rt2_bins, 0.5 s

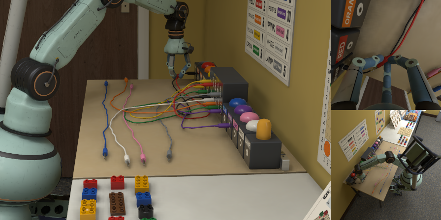R 572 175 786, 3 -1 -100, -94 33 -3, 7, tips 0 -14 146, 9 8 144, -5 7 142. Base. Camera -372 -1710 1292, 41 86 -29, 90 -43 1

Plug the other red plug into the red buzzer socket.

0 124 132 142 131 131 53 245 127 126 131 124 131 127 135 131 124 128 128 128
